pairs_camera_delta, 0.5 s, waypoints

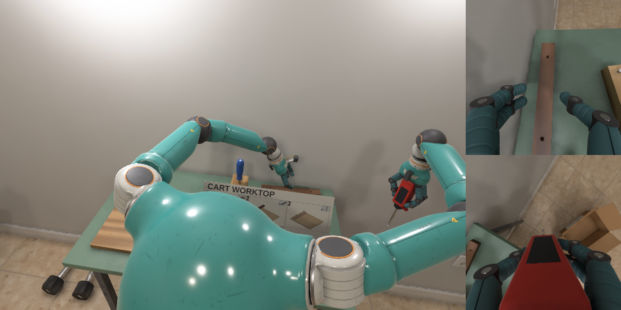R 579 147 956, 0 80 60, 49 52 -70, 35, tips 0 -26 144, 12 27 146, -12 27 146. L 251 112 1225, 49 63 60, -8 72 -69, 51, tips 0 34 145, 12 -34 146, -12 -33 146. Base. Camera 886, 3 -80 -60

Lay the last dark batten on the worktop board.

R: position x=+0 y=+0 z=-1 rotation rx=+0.4 ry=+0.1 rz=-0.4 grip=-15 thumb thumb_x=+0 thumb_y=+34 thumb_z=-16 index index_x=+0 index_y=-29 index_z=-10 middle middle_x=+0 middle_y=-29 middle_z=-10 | L: position x=+5 y=+17 z=+20 rotation rx=+0.6 ry=+1.5 rz=+0.9 grip=-1 thumb thumb_x=+0 thumb_y=+0 thumb_z=+0 index index_x=+0 index_y=+0 index_z=+0 middle middle_x=+0 middle_y=+0 middle_z=+0 | base forward=+0 left=+0 turn_left=+0.0
